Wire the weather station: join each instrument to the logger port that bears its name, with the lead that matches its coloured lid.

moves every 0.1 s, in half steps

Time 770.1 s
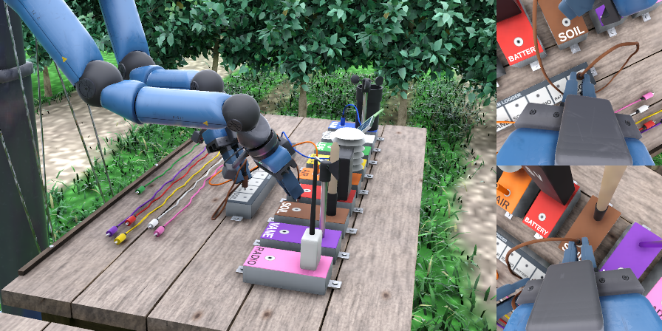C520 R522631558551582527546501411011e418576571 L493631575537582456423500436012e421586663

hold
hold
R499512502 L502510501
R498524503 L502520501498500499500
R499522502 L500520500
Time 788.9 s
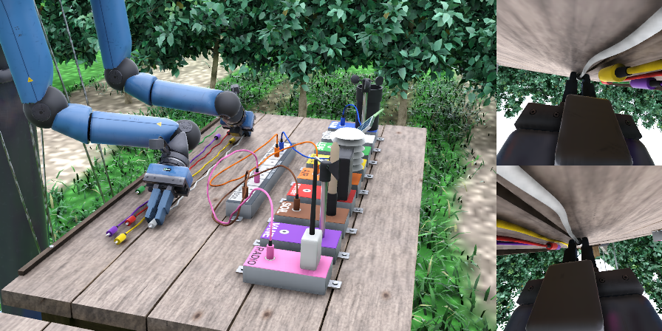C520 R446647553478558422596500472012e381594593 L495647722523558578404500528012e405595693

R521450522516504477500 L521444493479486491500
R526442528519504472500 L525434491476482489500
R534440534521506470500 L530432488473480489500
R539442541521506470500 L536434487473480489500
R544446545521506470500 L542438485473480489500
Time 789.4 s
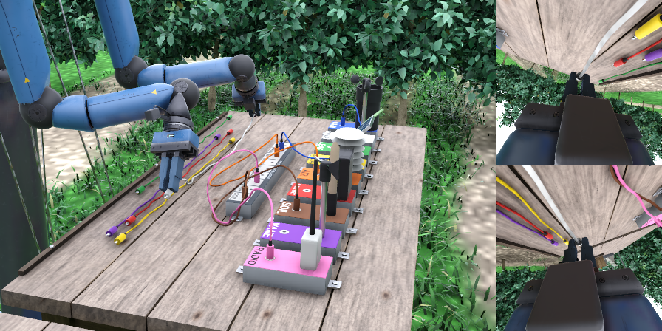C520 R454630562493576436592479466012e379595593 L503628719518574565402516509012e414594692

R546450549519506472500 L545440485473480489500
R552452554522506472500 L548442482471482488500
R554454558522508472500 L550446481471482488500
R555458563522508472500 L553450481471480488500
R556460567524508473500 L554454479471480488500
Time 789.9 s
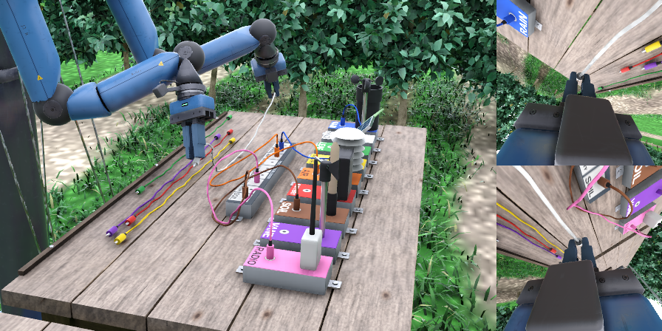C520 R468617578512587453581464454012e387593595 L516613714516587546405526485012e432588692

R557462570524510476500 L557460479471482488500
R558462571525510479500 L560464479471482488500
R557466573525510481500 L557472479471480488500
R554472573526512483500 L559478477470480486500
R553476575526512483500 L557484479470482486500
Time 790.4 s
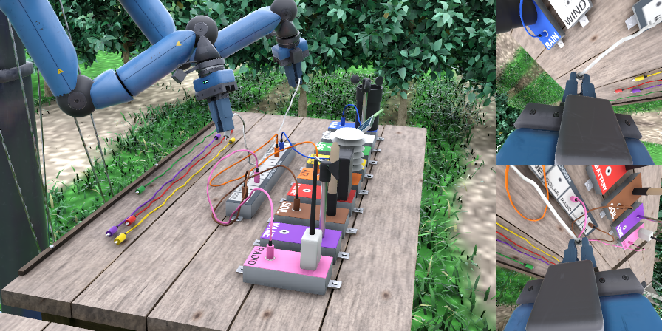C520 R484608598526592472567462437012e399589599 L533604708520595524413529459012e447580694

R553480572525512484500 L557490479471482488500
R550488570525512484500 L556498478471482488500
R548496568527514485500 L553504481471480488500
R546506564527514488500 L550512481470480486500
R543514559526512487500 L548520482470482486500
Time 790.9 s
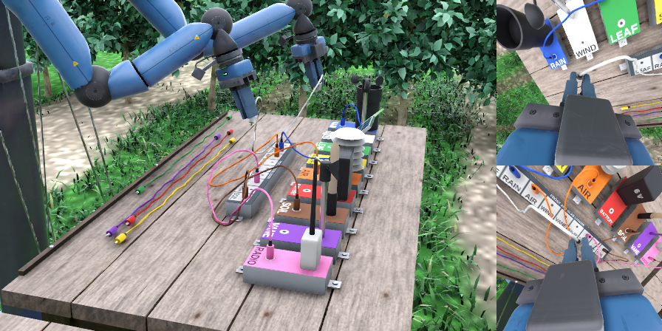C520 R499605618536593491553471420012e407584603 L548605702529596502426523437012e455573697

R539524554527512485500 L544530483473482486500
R537534550528514487500 L540540485473480486500
R532546543527514488500 L533550488471480488500
R527554537526514487500 L529558489471482488500
R522566527526514487500 L522568492471482488500
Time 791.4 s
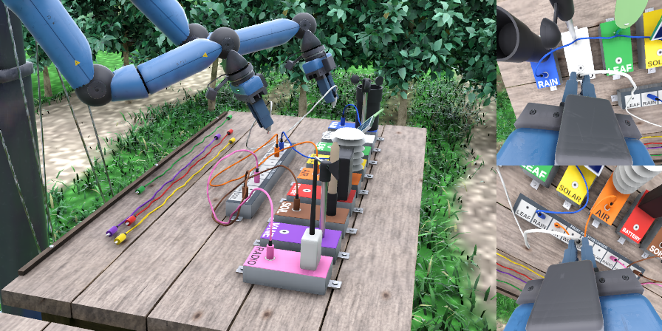C520 R509616631547588508539487409012e407584604 L559617698541589483442511420012e456573701

R515572520527512488500 L515574494471480488500
R507562511520510490500 L508564496477484490500
R502546504513508493500 L502546497486490492500
R500526500 L498524499
L497508500498498499500
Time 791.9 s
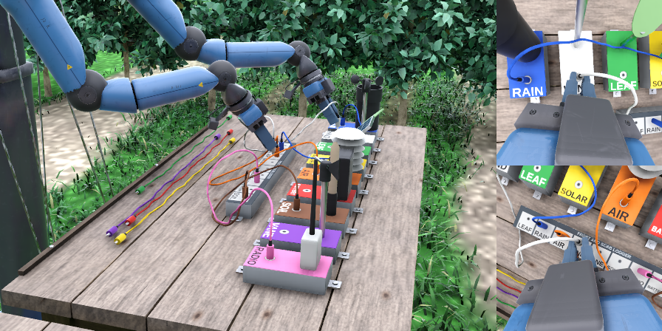C520 R511630634555582518531500405012e402587602 L562631697551582473452500412012e453575702

R498502499500500500500
hold
hold
hold
hold
R499512502 L498512499
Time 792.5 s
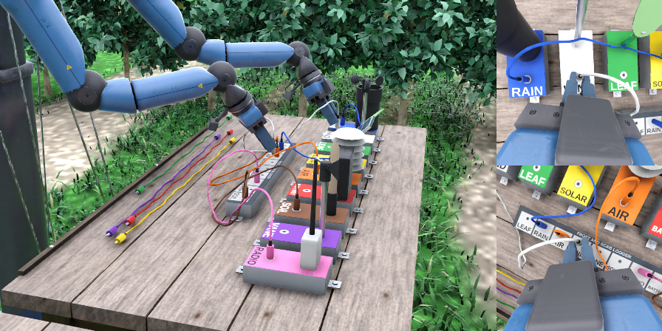C520 R511630634555582518530500405012e402587602 L562631697551582473453500412012e453575702

R499524502 L500522497
R500524500 L501522498
R498520499 L500518500
R498522499499500502500 L497520500502502501500
R497526500499500504500 L497524500500502503500
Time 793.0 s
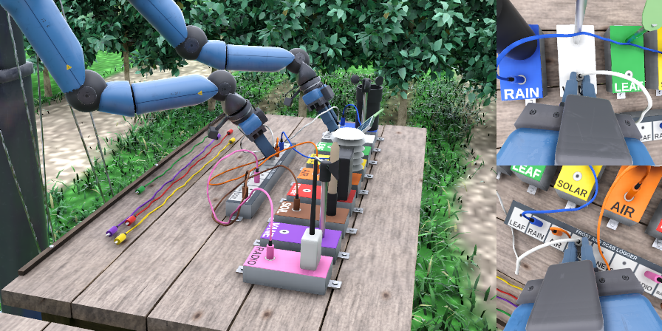C520 R511636634555582518531500405012e402587602 L562636697551582473452500412012e454574702

R496530499 L497530500501500506500
R496536499498500509500 L494534501501500508500
R496538499 L493538499
R496532499497500510500 L493540499501500511500
R496532499
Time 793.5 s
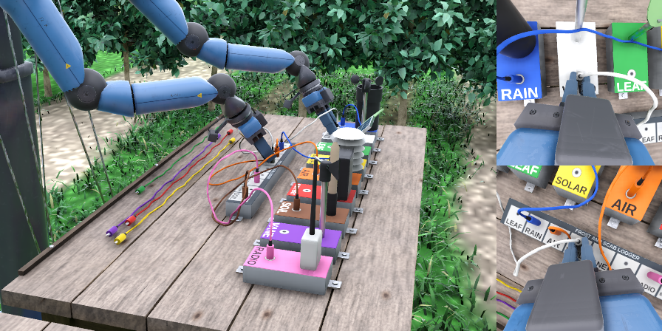C520 R511638634555582517530500405012e403586602 L562638697550582473453500412012e456572703

R496530499 L496528499
R498514499499500504500 L498514499500502503500
R500498500500500500500 L500498497501500498500
R500494500 L501494498501500498500
hold
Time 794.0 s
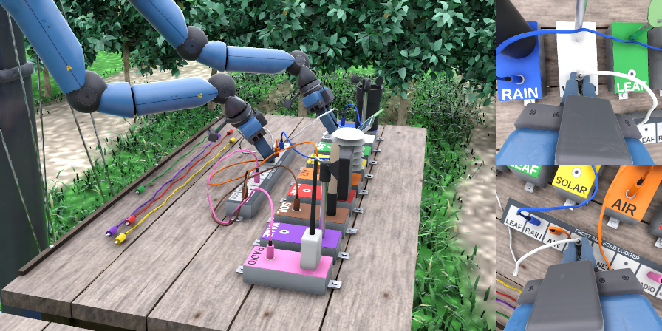C520 R511638634554582517530500405012e402587602 L562638697550582473452500412012e454574702

R500494500501498498500
hold
hold
R500494500501500498512 L500494500498500499512
hold
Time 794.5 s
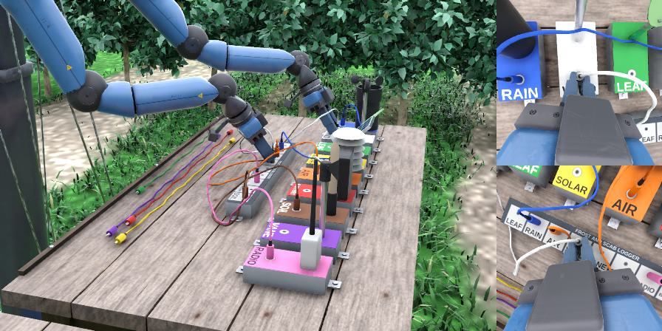C520 R511638634554582518531500405012e402587602 L562638697550582473452500412012e454574703

hold
hold
L496500499
hold
R497498500497500500500 L497498500502500501500
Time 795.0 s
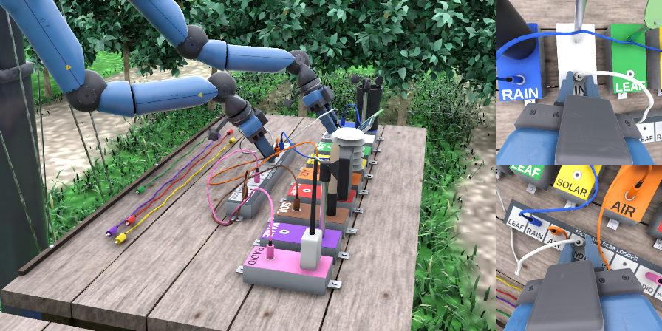C520 R511637634555582518531501405024e402587602 L562637697551582473452500412024e454574702

R491478495492498504500 L493478505508506503500
R483456489488494506500 L484454510513512506500
R472440478481490508500 L472434513521516509500
R461432469476486511500 L460426515527518511500
R455434460473486512500 L456430511530518511500
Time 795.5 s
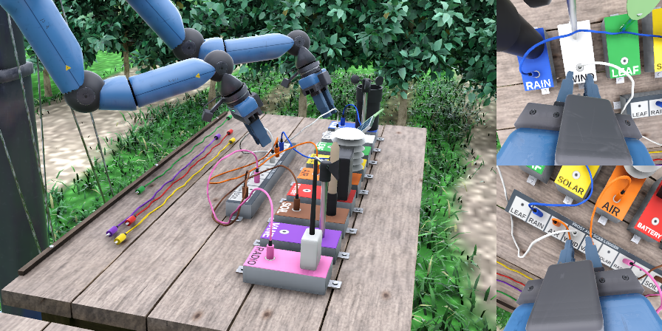C520 R505624630548587510538489408024e401588602 L556624700543588481442510419024e452576701

R453444450473488512512 L453440509530520511512
R451454443472488513500 L451450507529520512500
R447462438473486515500 L448458505530520514500
R445472431473486515500 L443466504530520514500
R443480427472488513500 L442472503529520512500
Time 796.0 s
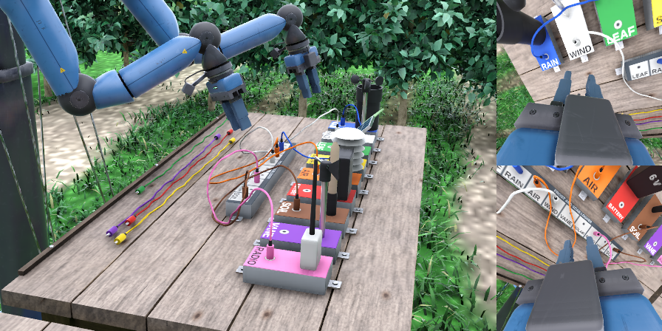C520 R491612614538592493552472419035e398589600 L542610702531595500427524436036e448579698

R439490422473488515500 L440480501529520512500
R437496418475488516500 L439490503530520514500
R437504415475488516500 L438496502530520514500
R438510413474488517500 L438502502530520514500
R437514412474488517500 L438508502530520514500
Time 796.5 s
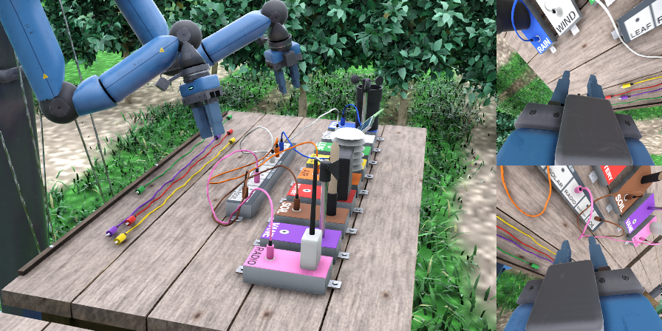C520 R474611592527593474565463434036e388593595 L525607703522595522414530459036e439585693

R437516412474488520500 L436512501529518512500
R437520412475490521500 L437516499529518512500
R437522415474490523500 L439520500529520512500
R437524418475490526500 L440526501529520512500
R438526421476492527500 L443530501530518514500
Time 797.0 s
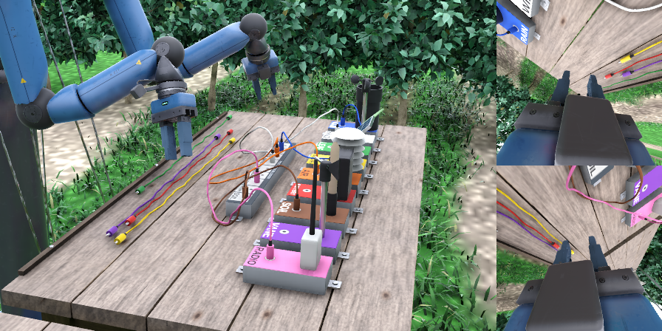C520 R458616570513589457578464449036e376595592 L509612703518589542406528482036e424591690

R440526425476492527500 L446534501530518514500
R444528428478494528500 L446536501529520512500
R446530432476494530500 L449538500527520511500
R448532436476494530500 L453540501527518511500
R453534443479494530500 L458542502529518512500
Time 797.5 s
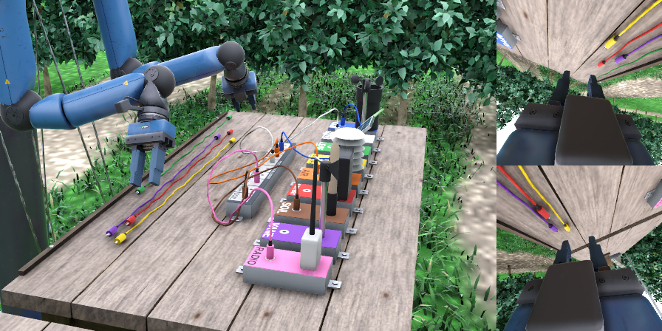C520 R441625548492577437590479462036e368596591 L493623703519575564402517509036e408595690

R458534447479494530500 L459544501529518512500
R463536453479494530500 L463544502527518511500
R467536461481494528500 L468542502527518511500
R475528473484496523500 L476534501521516509500
R485518483489498517500 L486522502513510506500
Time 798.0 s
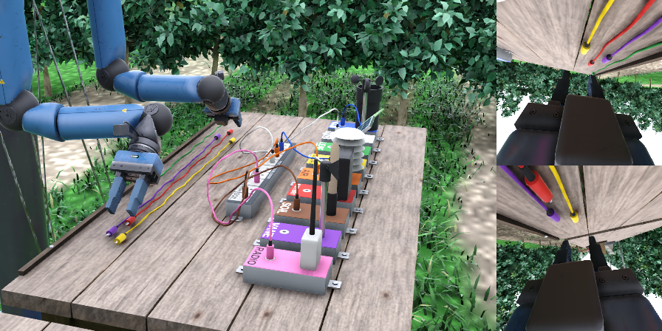C520 R431634536477560424595498469036e366596591 L484634703524559577404502528036e398596693

R493508492494498508500 L493512502508504503500
R498502499 L500504500502502501500
hold
hold
R503516500500500500484 L502516497500500500484
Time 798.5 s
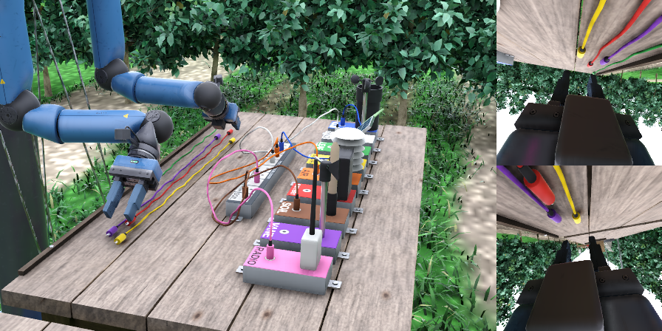C520 R430636535475557422595500470036e366596591 L483636704525557578405500530036e397596693

R506534499 L507532495
R506538499501498498500 L505536497
R503534500 L503534500498502499500
R500530500 L500528500
R499522502 L497522500
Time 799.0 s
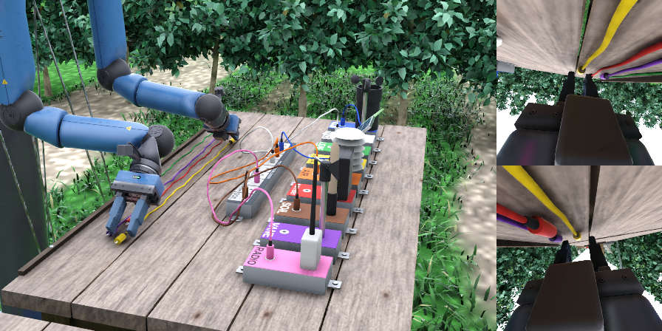C520 R431644535476558422596500471036e367596591 L484644703526557578405500531020e399596693

R499514502500500500500 L497514500
R500510500 L500508500
hold
R500502500 L500502500
R500502500500500500480 L500500500500500500480
hold
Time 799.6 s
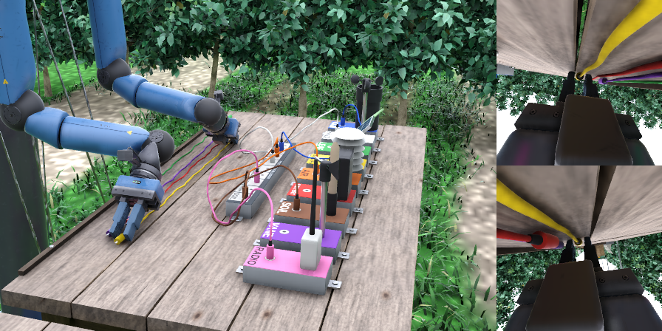C520 R431647535476557422596500471020e368596591 L484647703526557578405500531020e399596692

hold
hold
hold
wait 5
L503502500
hold
